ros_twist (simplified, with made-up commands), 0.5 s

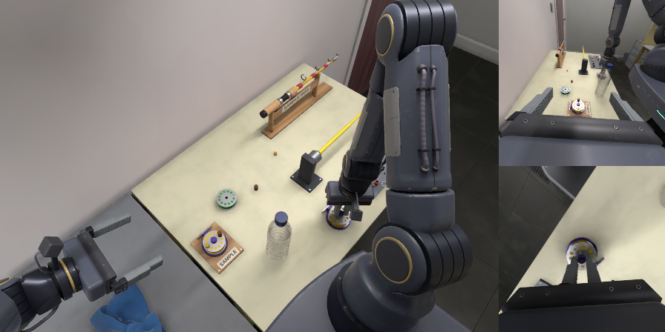R 240 -362 46, 0 0 -100, 74 67 0, 15. L 456 87 277, -8 -93 -35, -100 8 2, 110. Base. Camera 122 108 882, 41 -40 -82, -73 -69 -2

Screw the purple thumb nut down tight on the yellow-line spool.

right_twist: {linear: {x: -0.006, y: -0.001, z: 0.000}, angular: {x: -0.01, y: 0.00, z: -1.96}}
right_gripper: {position: 0.007}
left_twist: {linear: {x: 0.000, y: 0.000, z: 0.000}, angular: {x: 0.00, y: 0.00, z: 0.00}}
left_gripper: {position: 0.110}
cmd_vel: {linear: {x: 0.000, y: 0.000}, angular: {z: 0.000}}
